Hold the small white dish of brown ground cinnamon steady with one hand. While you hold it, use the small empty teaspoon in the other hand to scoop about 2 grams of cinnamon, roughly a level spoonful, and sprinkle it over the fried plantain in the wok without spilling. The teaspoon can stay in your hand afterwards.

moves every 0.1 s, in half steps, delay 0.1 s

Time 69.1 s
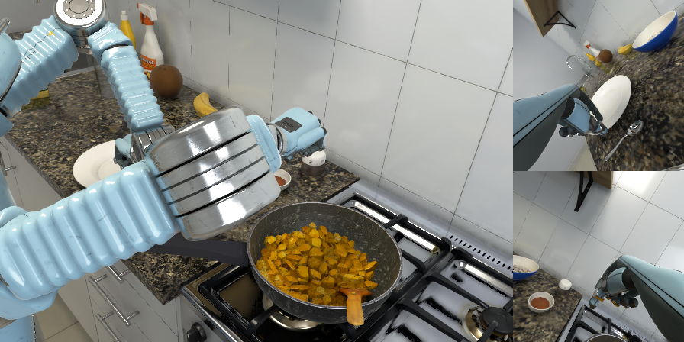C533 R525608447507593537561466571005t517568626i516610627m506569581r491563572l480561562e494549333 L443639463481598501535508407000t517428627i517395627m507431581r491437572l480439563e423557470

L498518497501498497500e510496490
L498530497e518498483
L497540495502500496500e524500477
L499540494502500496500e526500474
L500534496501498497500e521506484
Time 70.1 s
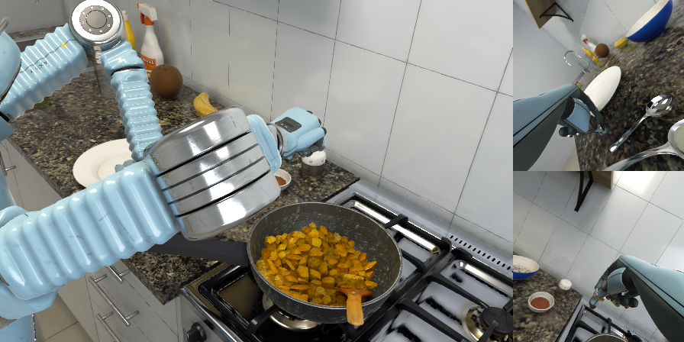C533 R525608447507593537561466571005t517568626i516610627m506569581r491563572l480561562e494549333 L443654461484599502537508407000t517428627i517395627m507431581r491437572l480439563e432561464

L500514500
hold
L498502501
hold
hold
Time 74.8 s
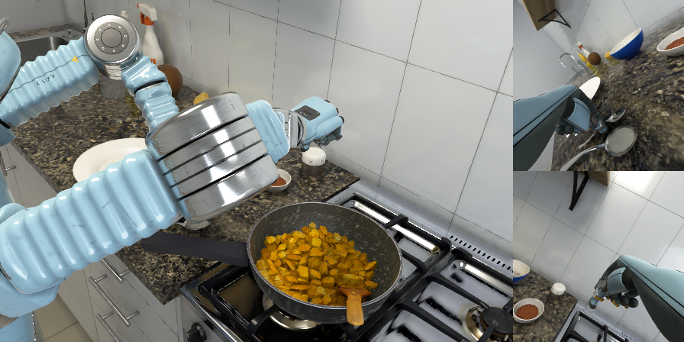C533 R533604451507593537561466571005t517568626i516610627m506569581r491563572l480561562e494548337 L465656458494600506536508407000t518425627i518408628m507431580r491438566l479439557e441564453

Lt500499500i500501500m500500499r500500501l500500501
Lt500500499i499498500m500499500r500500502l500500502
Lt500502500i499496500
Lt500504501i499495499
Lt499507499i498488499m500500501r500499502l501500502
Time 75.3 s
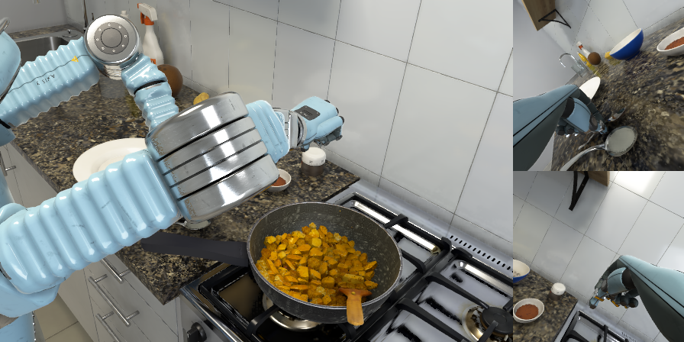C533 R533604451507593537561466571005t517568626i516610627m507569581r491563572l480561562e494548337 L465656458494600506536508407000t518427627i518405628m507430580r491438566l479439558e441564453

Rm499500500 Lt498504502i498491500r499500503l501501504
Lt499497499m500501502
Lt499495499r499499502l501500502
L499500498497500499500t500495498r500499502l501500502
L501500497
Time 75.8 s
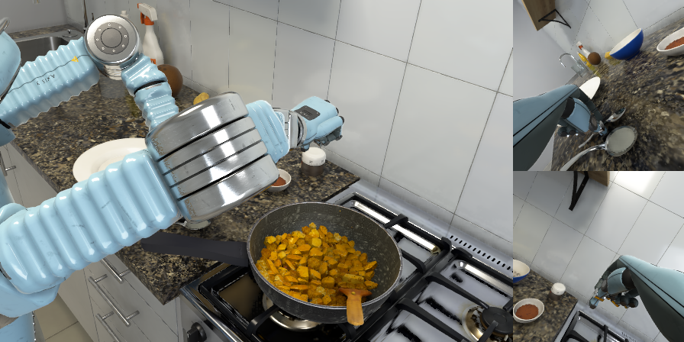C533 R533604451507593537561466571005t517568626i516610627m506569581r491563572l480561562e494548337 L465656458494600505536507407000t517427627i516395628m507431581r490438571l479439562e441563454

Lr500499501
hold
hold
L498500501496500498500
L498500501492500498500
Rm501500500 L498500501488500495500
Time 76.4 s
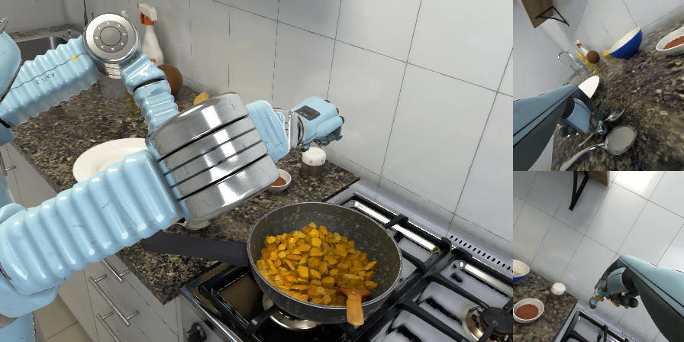C533 R533604451507593537561466571005t517568626i516610627m506569581r491563572l480561562e494548337 L465657458495600503536505407000t517427626i516395628m507431581r491437572l479439563e440563454

L498500504485500494500
L498500504488500495500
L498500501491500496500
hold
hold
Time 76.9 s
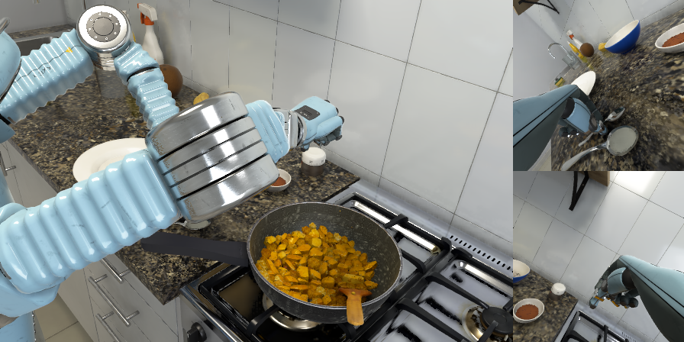C533 R533604451507593537561466572005t517568626i516610627m507569581r491563572l480561562e494548337 L465657458499600493536493407000t517427626i516395628m507431581r491437572l479439563e436562460

hold
Lt499494500i501505500
Rm499500500
Li501505499
Lt499497499i500505500
Lt499491497i500505500
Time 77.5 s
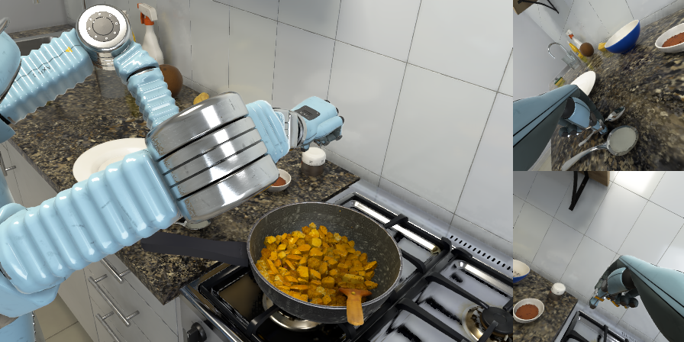C533 R533604451507593537561466571005t517568626i516610627m506569581r491563572l480561562e494548337 L465657458499600493536493407000t517425628i517399628m507429582r491437572l479439563e435561460

Li500505500
Li501505500m500502500
Lt499498499i500501499
Lt498496499i500503499m500503498r500500498l501500498
Lt499496499i500503499m500502496r500501496l501500496
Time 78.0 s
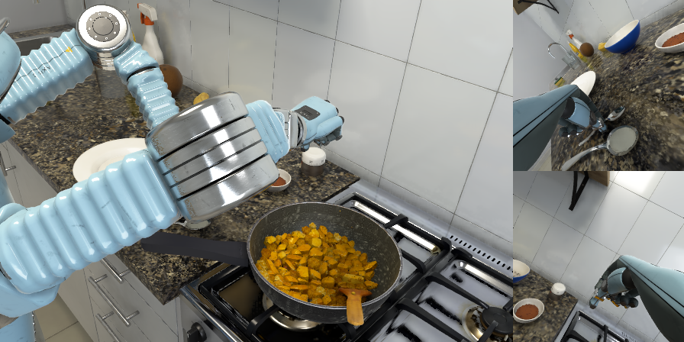C533 R533604451507593537561466572005t517568626i516610627m506569581r491563572l480561562e494548337 L465657458499600493536493407000t518422627i518402628m507429581r491437572l479439563e435561460

hold
Rm501500500 L498494501t499495498i500503499m500501496r500500496l501500497
L498484504i500504499m501501496r500500496l501500497
L497470506l500500497
L496458509r499500497l500500497e478466501
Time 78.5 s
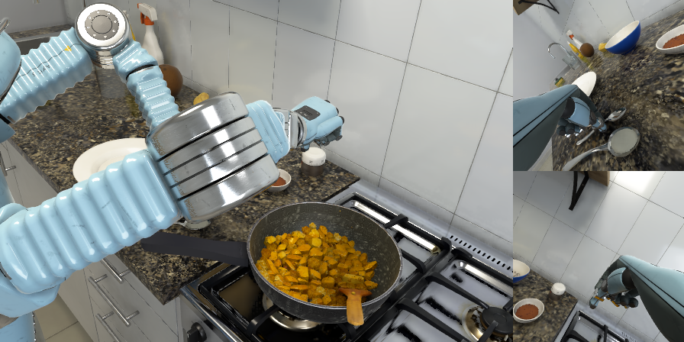C533 R533604451507593537561466572005t517568626i516610627m507569581r491563572l480561562e494548337 L465655458499600493536493407000t518421626i518403627m507428580r491438566l480439558e435560461

L496454518500502500500m500501496r499499498l500499498
L501460530498510501500
L504468539498518501500
L506472547498522501500r500498498
Rm499500500 L510474554498526501500
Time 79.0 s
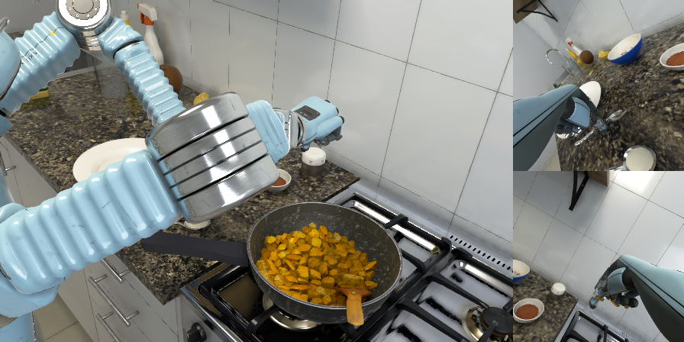C533 R533604451507593537561466572005t517568626i516610627m507569581r491563572l480561562e494548337 L465645465498600491529492404000t518420626i517403627m507428579r491438563l479438555e426553464

L515474558498532501500
L516476560497536502500
L515476558497536502500
L514478554498536501500
L516478548498536501500
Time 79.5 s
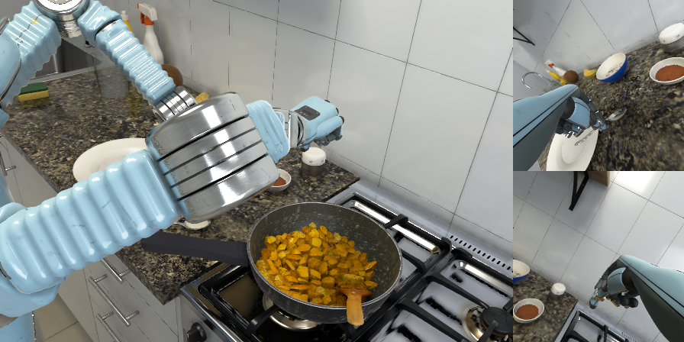C533 R533604451507593537561466572005t517568626i516610627m506569581r491563572l480561562e494548337 L469638480493599489499489401000t518420626i517403627m507428579r491437562l479438555e412550473

L515478547498536501500
L514480545497536499500e449500520
R497502502 L512480541497536499500
R492508509502504499500 L513480539498536501500
R484518521503508498500m501500500 L512480537497536502500
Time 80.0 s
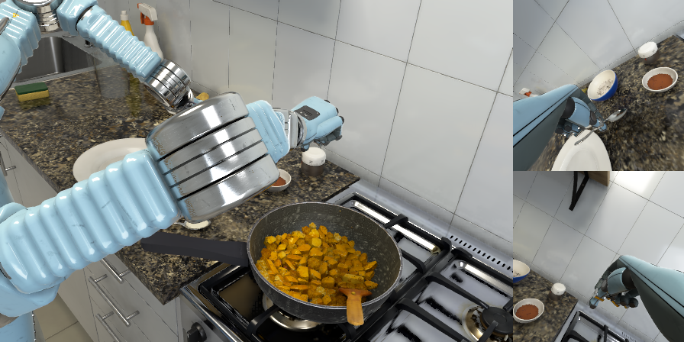C533 R533604451507593537561466571005t517568626i516610627m506569581r491563572l480561562e494548338 L473632493488599490465487407000t518420626i517403627m507428579r491437562l479438555e398550480

R476530534502512496500e508512546 L510482534497534502500
R469538543504516495500e504512569 L512482530499534503500
R461544549504518495500 L515484526500536504500
R458548551504520495500 L519486521501536506500
R457548550506520494500 L522490518504534507500
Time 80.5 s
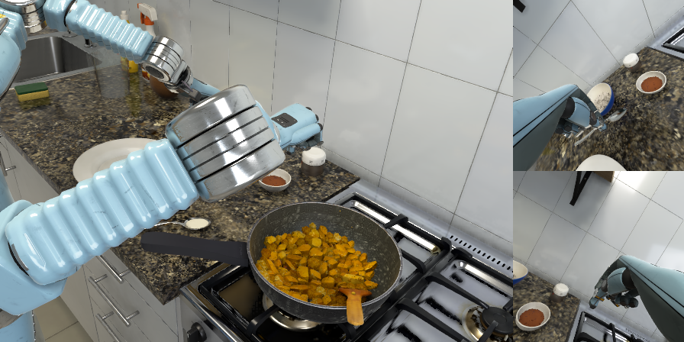C533 R527613461515591539569462562005t517568626i516610627m507569581r491563572l480561562e496552352 L477627502481598494437483424000t518420626i517403627m507428579r491437562l479438555e388553484

R456548548506520494500e485532600 L526494513505534509500e509502500
R458550547506520494500e475534602 L530496508508534509500
R460546543504518495500 L535498505509532511500
R467544535502514496500m499500500 L540502502511532515500
R475538525502510496500 L546504499513532515500
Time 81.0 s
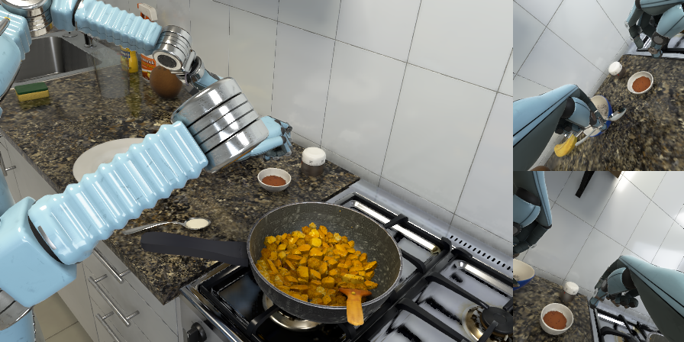C533 R516626475527588539577456546005t517568626i516610627m507569581r491563572l480561562e492562379 L484626506472596506418479447000t518420626i517403627m507428579r491437562l479438555e392555484

R481538520502506496500 L550508495515530514500
R486538520e487532535 L552510494517528513500
R492540518500502500500e487528530 L552510494517528513500
R495542516e491532526 L552508494515528514500
R494542515e494536522 L554508495516528516500
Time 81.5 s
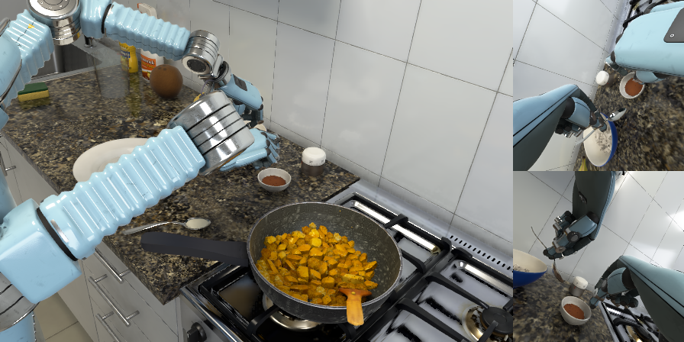C533 R511638482531587538579454541005t517568626i516610627m506569581r491563572l480561562e488573392 L499628506463588531409471471000t518420626i517403627m507428579r491437562l479438555e410558480

R496538514e495532516 L555510496518528515500
R497530511e494526515 L555510496518528515500t497497499m500501496r499500500
R497516506 L556504494517528513500
L556504494517528513500
Rm501500500 L555508496517528513500
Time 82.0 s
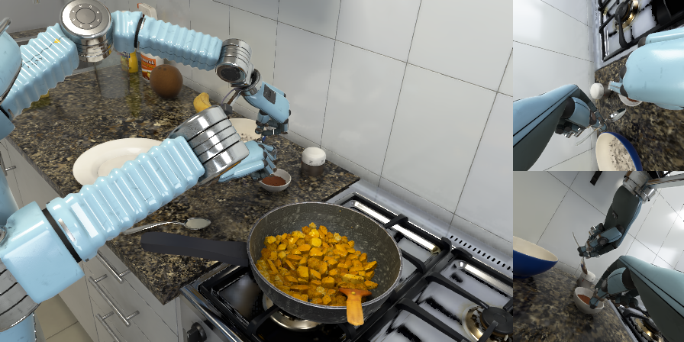C533 R511646485531587538579454541005t517568626i516610627m506569581r491563572l480561562e487579395 L513630506462576552408462489000t518421626i518403627m506428579r490437562l479438555e423564474

R500500500 L554508497515526514500
L542504497513520511500
L529502498508514507500
L515500498504508502500
L504500500503504501500
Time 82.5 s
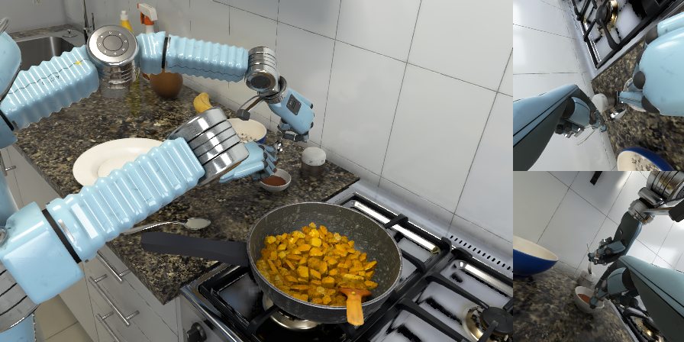C533 R511646484531587538579454541005t517568626i516610627m507569581r491563572l480561562e487579395 L526631505466565568412452502000t518421626i518403627m506428579r490437562l479438555e436573466

hold
L500498500
hold
Rm499500500
R500502500
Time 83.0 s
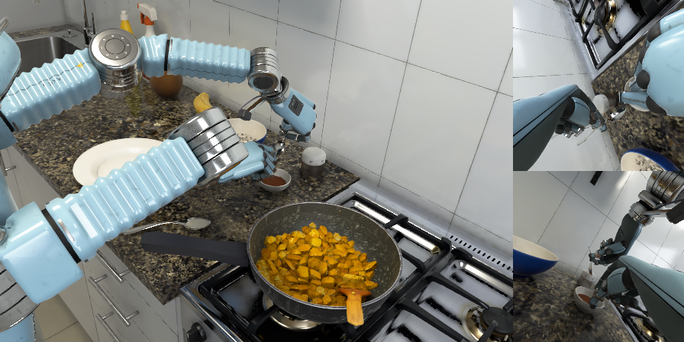C533 R511646485531587538579454541005t517568626i516610627m507569581r491563572l480561562e487579395 L527631505467564569413451503000t518421626i518403627m506428579r490437562l479438555e437574465

R502508499501500502500
R501514497
R501516497502498503500
R499516498t500502502i500496500
R502516499500500504500t500503500
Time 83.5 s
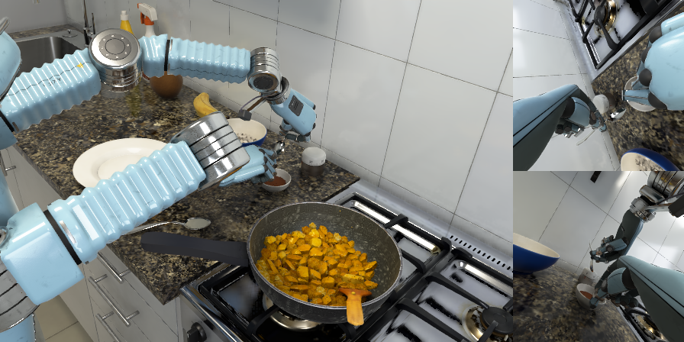C533 R511650484529587539579455541004t517569626i516610627m506569581r491563572l480561562e488582395 L527631505467564569413451503000t518421626i518403627m506428579r490437562l479438555e437574465

R502516499t500503501i500499500
R502512499501500502500t499500500i500497500m501500498r499500497l501500499
R499508498501500502500t499499501i500498500m501500500r499500500l501500500
R499504498t499500500i500499500
Ri500498499m500501498r500500499l501500499
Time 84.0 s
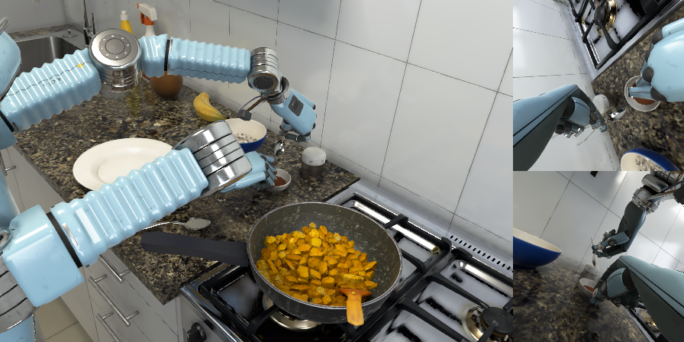C533 R511653484527588540580457541000t518572627i516607628m506568581r490563571l480561562e489584395 L527631505467564569413451503000t518421626i518403627m506428579r490437562l479438555e437574465

Ri500498500m500502500r500501500l501500501
Rm501501500
Rt498507499i500496500r500500501
Ri500495500
Rt498504499i500495500
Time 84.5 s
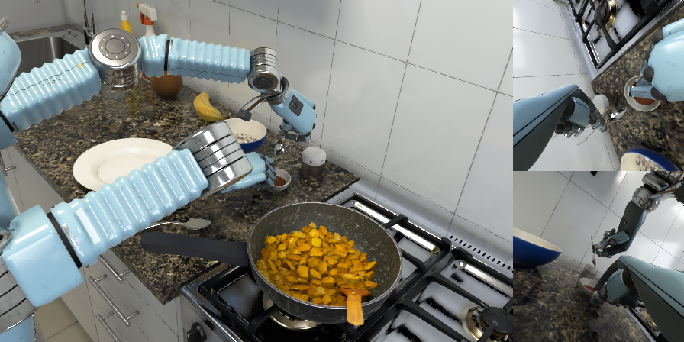C533 R511653484527588540580457541000t518574627i517606627m507569581r490563572l480561563e489584395 L527631505467564569413451503000t518421626i518403627m506428579r490437562l479438555e437574465

Rt498503499i500495500
Rt498508497i500495500
Rt498508498i500495500
Ri501495500
Ri501495500m500498501
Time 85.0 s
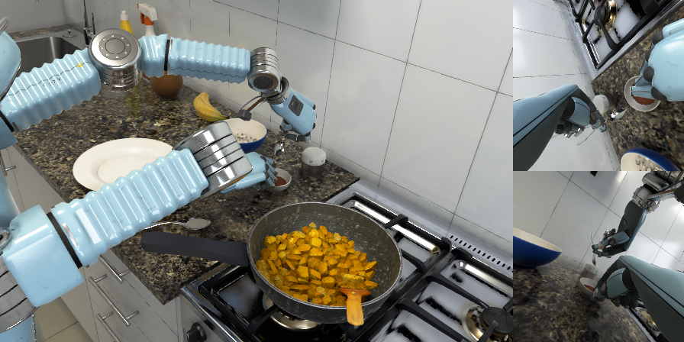C533 R511653484527588540580457541000t518579626i517600628m507571581r491563572l480561563e489584395 L527631505467564569413451503000t518421626i518403627m506428579r490437562l479438555e437574465

Ri501495500m499498500
Rt498500500i500499500
Rt499502500i501497499m500498498r500500497l501500498
Ri500497499m501499496r500499496l501500496
Rt499504499i500496499m501499496
Rm501499496r500500496l501500497
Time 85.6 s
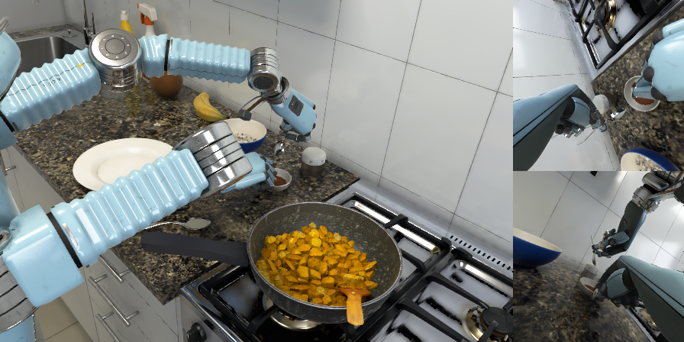C533 R511653484527588540580457541000t518581626i518597628m506570580r491562569l480561560e489584395 L527631505467564569413451503000t518421626i518403627m506428579r490437562l479438555e437574465

Rt498503499r500500496l501500497
Rm500499496r500500496l500500497
Rr499500497l500500497
Rr499501497l500501498 L496504498500498500500
L492512493
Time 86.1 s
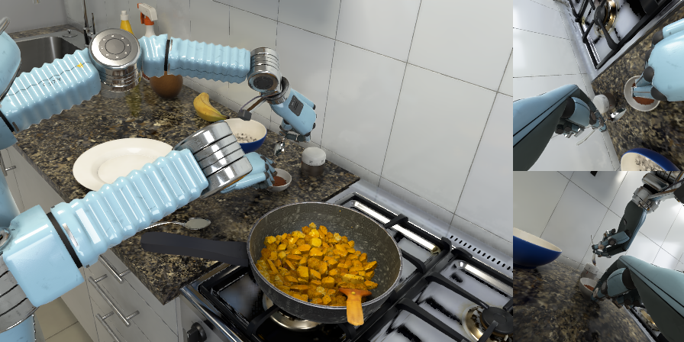C533 R511653484527588540580457541000t518581626i518597627m506571579r491562564l479561555e489584395 L527631505467564569413451503000t518421626i518403627m506428579r490437562l479438555e437574465

L489524488501496502500
L483536482502492503500e501494497
Re497494502 L483542478502492503500e502492495
Rm501499496r500502499 L484536479502494503500
L488530486501494502500
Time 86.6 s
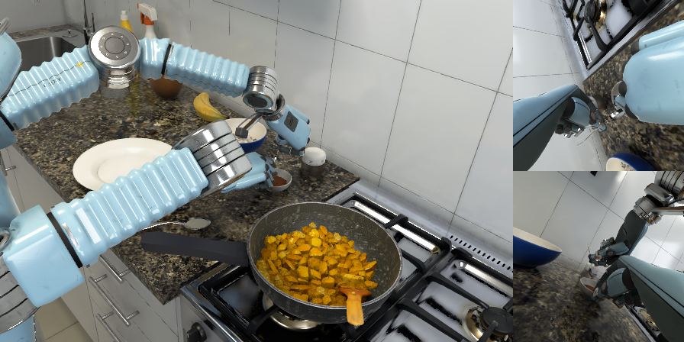C533 R511653484527588540580457541000t518581626i518597628m506571579r490562563l479562555e489584395 L523639501462562568414450497000t518421626i518403627m506428579r490437562l479438555e436573466

L491530492
L496526493499498503500
L501522493
L509516492498498504500
L519508494497496506500
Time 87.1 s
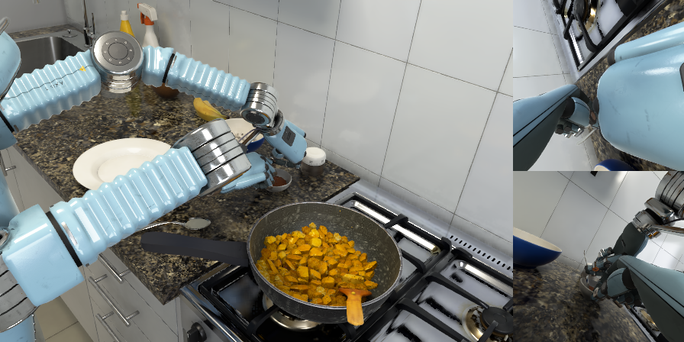C533 R511653484527588539580457541000t518581626i518597628m507571579r491564562l479562555e488584395 L522647499458561567415447495000t517421626i518403627m506428579r490437562l479438555e439576464

L525504491495498507500
L523502487495500503500
L519498489494500497500
L516498491490498490500
L510498494486500483500
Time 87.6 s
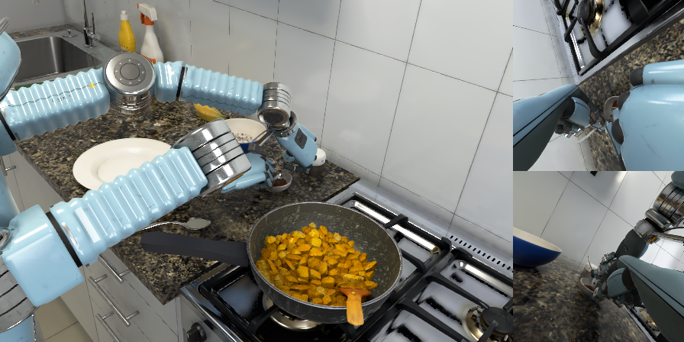C533 R511653484527588540580457541000t518581626i518597628m507571579r491564562l479562555e488584395 L527648496456564563416446497000t517421626i518403627m506428579r490437562l479438555e444583459

L502496499482504476500
L495494503480510472500
L492496502478514473500e442484560
L492498502478516473500
L492498502478516473500
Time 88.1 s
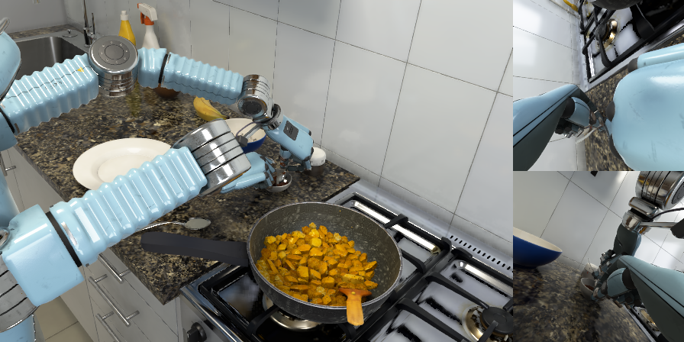C533 R511653484527588540580457541000t518581626i518597628m507571579r491564562l479562555e488584395 L528648496477582551407466512000t517421626i518403627m506428579r490437562l479438555e434579471

L491498505477516476500
L491500505479516475500
L493500504478516473500
L492500507478514473500
L492502507480512472500
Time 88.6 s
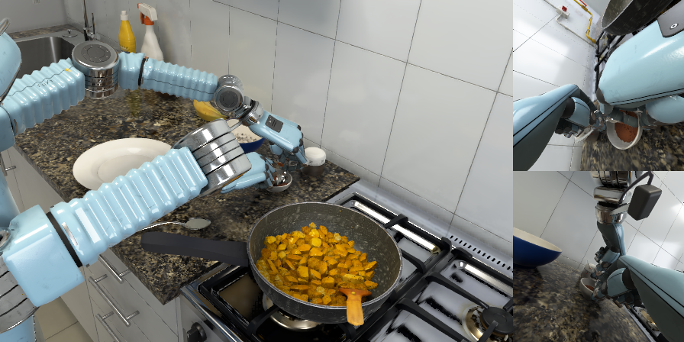C533 R511653484527588540580457541000t518581626i518597628m507571579r491564562l479562555e488584395 L528649496507594532405496532000t517421626i518403627m506428579r490437562l479438555e417589486

L492502507478510473500
L493502508475508475500
L494502510472506479500
L495500512469504485500
L496494514465502495500
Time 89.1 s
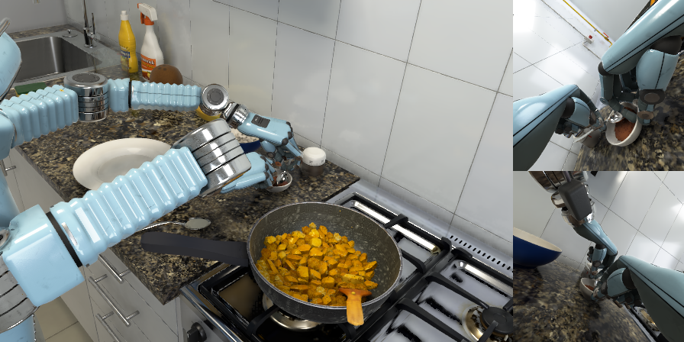C533 R511653484527588540580457541000t518581626i518597628m507571579r491564562l479562555e488584395 L527649497527596510409522536000t517421626i518403627m506428579r490437562l479438555e411605490

L497492511470500501500
L497494506478500501500
L498496504487500501500
hold
hold
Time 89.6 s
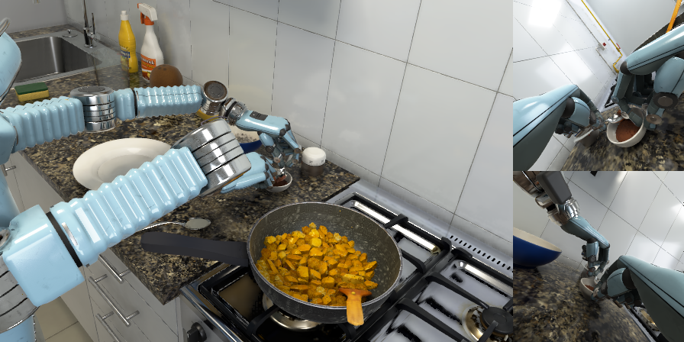C533 R511653484527588540580457541000t518581626i518597628m507571579r491564562l479562555e488584395 L526648499528596489410529531000t517421626i518403627m506428579r490437562l479438555e415610487

hold
hold
hold
hold
hold
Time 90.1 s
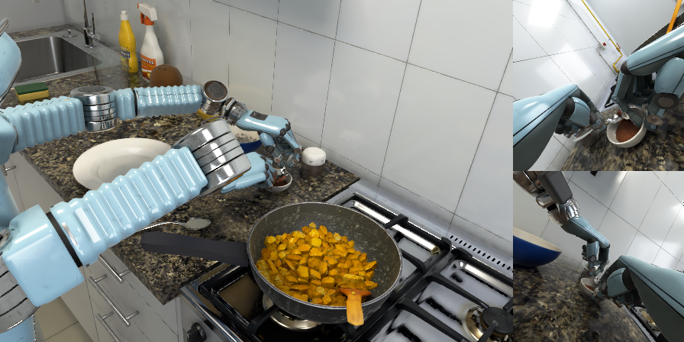C533 R511653484527588540580457541000t518581626i518597628m507571579r491564562l479562555e488584395 L527648499527596490409529531000t517421626i518403627m506428579r490437562l479438555e415610487

hold
hold
Rt497503499
hold
hold
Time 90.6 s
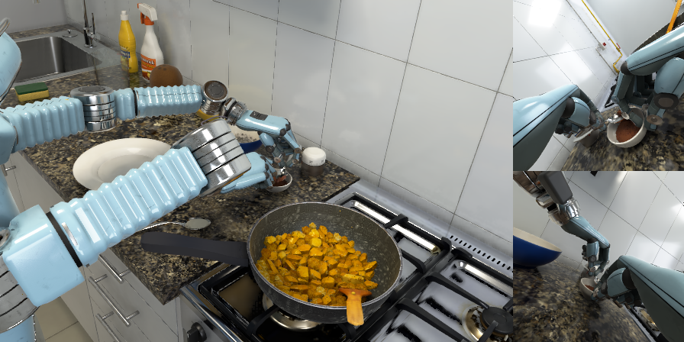C533 R511653484527588540580457541000t518581626i518597628m507572579r491564562l479562555e488584395 L527648499527596490409529531000t517421626i518403627m506428579r490437562l479438555e415610487

hold
L499498503497498502500
L498494505490494503500
L498492513484486504500
L496490518478480506500
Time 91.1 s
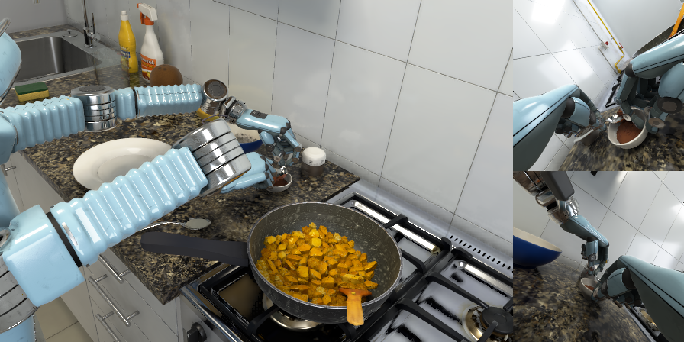C533 R511653484527588540580457541000t518581626i518597628m507572579r491564562l479562555e488584395 L526647500526596486408529526000t517421626i518403627m506428579r490437562l479438555e415610487

L494488515473480506500t499496499
L493486511471480502500
L492486509472480500500
L491484508472480500500
L490484503471480498500
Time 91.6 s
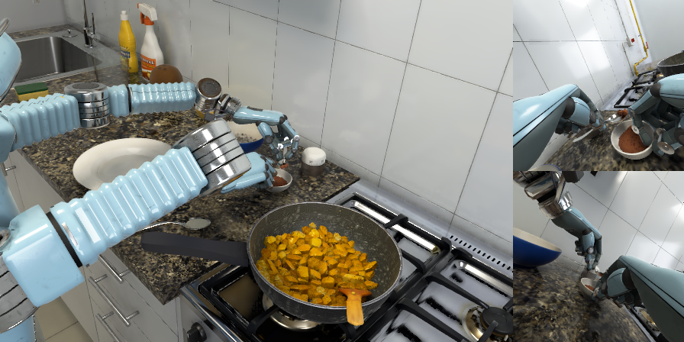C533 R511653484527588540580457541000t518581626i518597628m507572579r491564562l479562555e488584395 L525643503527590467404529500000t518421626i518403627m506427578r490437562l479438555e411609489

L489486501471482498500
L489486501473482497500
L490486503474482499500e473506509
L492490502481486499500
L496492500487492498500
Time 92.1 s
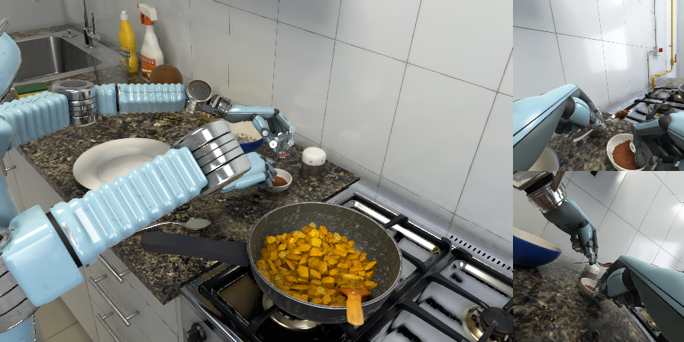C533 R511653484527588540580457541000t518581626i518597628m507572579r491564562l479562555e488584395 L523639503535579450407526476000t518421626i518403627m506427578r490437562l479438555e402610492

L497496499493496499500
hold
hold
hold
hold
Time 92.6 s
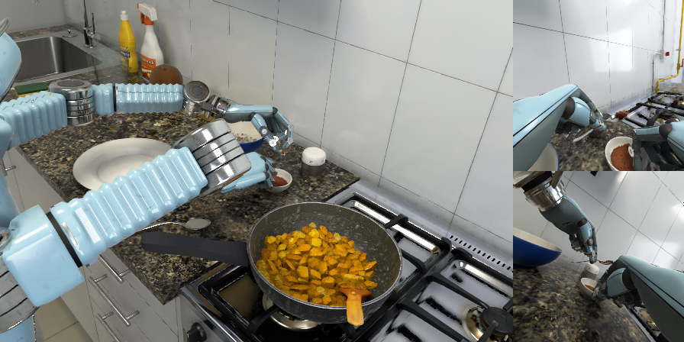C533 R511653484527588540580457541000t518581626i518597628m507572579r491564562l479562555e488584395 L522639503537577448407526472000t518420626i518403627m506427578r490437562l479438555e401610493

hold
hold
hold
hold
hold
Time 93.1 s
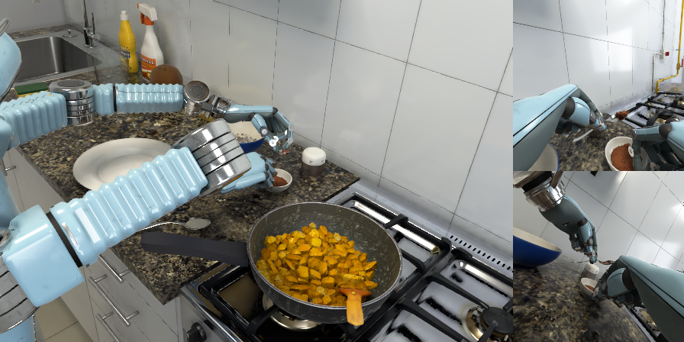C533 R511653484527588540580457541000t518581626i518597628m507572579r491564562l479562555e488584395 L522639503537577448407526473000t518420626i518403627m506427578r490437562l479438555e401610493

hold
L500500500505504502500
L503500501512508505500
L504500500518514508500
L506500499523518512500
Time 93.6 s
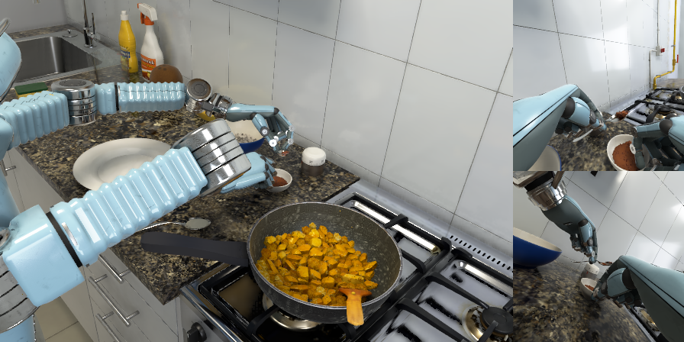C533 R511653484527588540580457541000t518581626i518597628m507572579r491564562l479562555e488584395 L523639503533581451406525478000t518420626i518403627m506427578r490437562l479438555e402609492

L507502501526520513500
L507502501527520512500
L506504499527522512500
L506502499528522514500
L506502499528520514500
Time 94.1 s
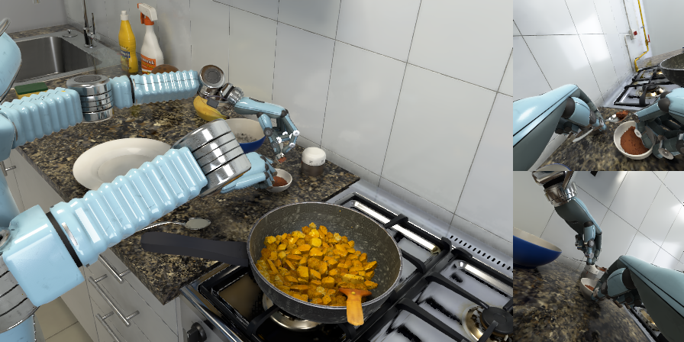C533 R511653484527588539580457541000t518581626i518597628m507572579r491564562l479562555e488584395 L524641504513595471401515506000t518420626i518403627m506427578r490437562l479438555e416603487

L507502496530518513500
L504504495530518513500
L504504495530518513500
L502502492531516515500
L501502490531512515500
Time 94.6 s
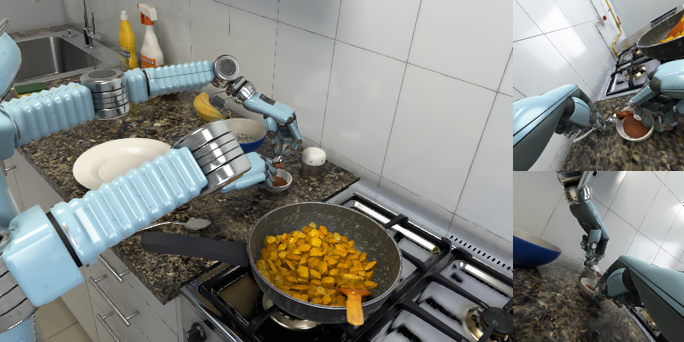C533 R511653484527588540580457541000t518581626i518597628m507572579r491564562l479562555e488584395 L524643504498600499403499525000t518420626i518403627m506427578r490437562l479438555e425598482

L499502487531510515500e502470499
L499504487531510515500e501468497
L498502485533510514500
L498504485533510514500
L497504486533510514500
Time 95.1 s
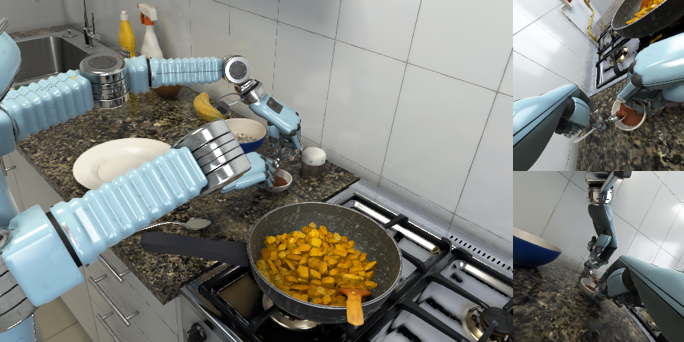C533 R511653484527588540580457541000t518581626i518597628m507572579r491564562l479562555e488584395 L524643503488595527407480530000t518420626i518403627m506427578r490437562l479438555e425591481

L496508484533508514500
L495512482531506510500
L494516481528502509500
L496518481524496510500
L504516482518488508500
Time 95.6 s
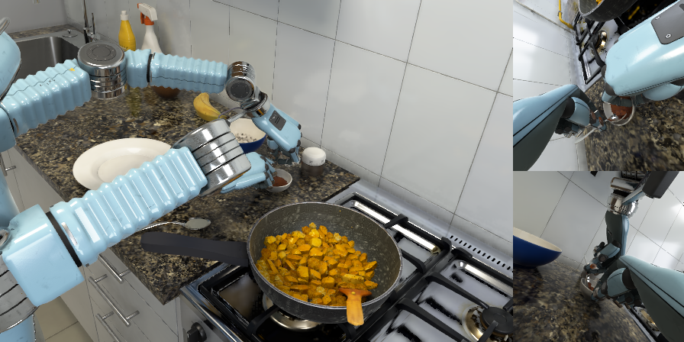C533 R511653484527588540580457541000t518581626i518597628m507572579r491564562l479562555e488584395 L522646500480582554411462525000t518420626i518403627m506427578r490437562l479438555e425585480

L513512483509482508500
L522504485500480509500
L523502484490488506500
L522502485482498501500
L512502493477506492500
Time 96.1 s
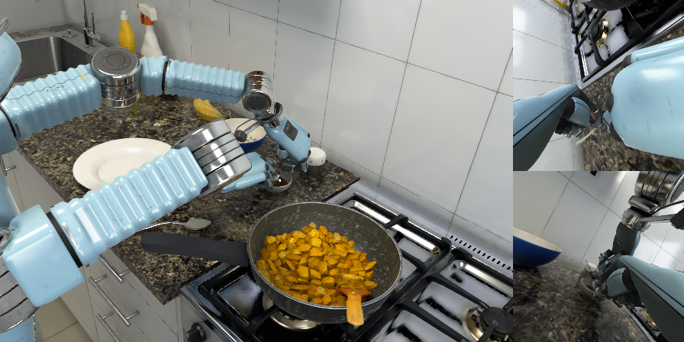C533 R511653484527588539580457541000t518581626i518597628m507572579r491564562l479562555e488584395 L526649495468580550412456515000t518420626i518403627m506427578r490437562l479438555e435586471

L507498496475512484500
L501494502477512476500
L498494504479512471500e446512547
L494494506481510470500
L492496507479510471500
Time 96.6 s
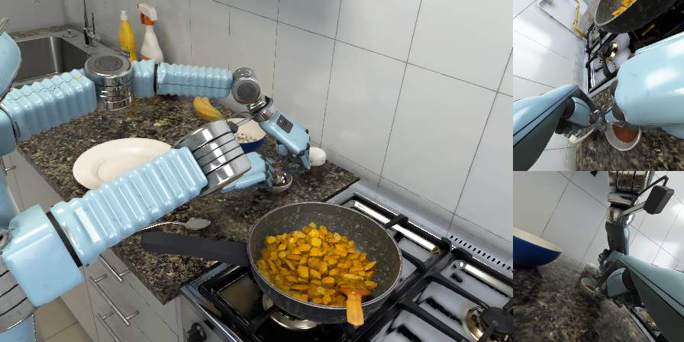C533 R511653484527588540580457541000t518581626i518597628m507572579r491564562l479562555e488584395 L528649494489593535408477531000t518420626i518403627m506427578r490437562l479438555e428590479

L494500506479512471500
L493502508481512470500
L493502508482510469500
L492502509482506469500
L492502509481502470500
